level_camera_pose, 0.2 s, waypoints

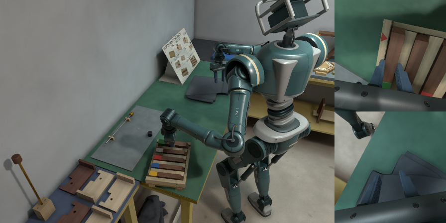R 304 848 1429, 7 98 -18, -93 0 -37, 40. L -3 910 941, 8 97 24, -18 25 -95, 24. Base. Camera 989, -2 60 80, 100 3 0
R576712607507598482407500463040 L499727485508597524482525405024 B500500500

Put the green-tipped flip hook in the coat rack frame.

L499728486505599513481514403001
